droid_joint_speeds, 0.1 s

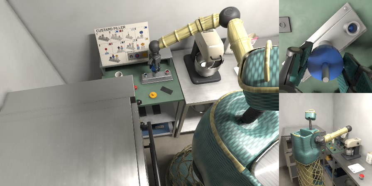R joints 111 29 52 95 108 62 -37, 788 -107 134, 1 0 -100, 100 6 1, 56. Torso joints 779. Base. Camera 18 475 1213, 49 -26 -83, -57 -82 -8

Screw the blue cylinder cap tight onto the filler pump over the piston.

[0.04, -0.01, -0.04, 0.03, 0.02, -0.05, 0.45, 0.56, 0.000, 0.000, 0.000, 0.00]
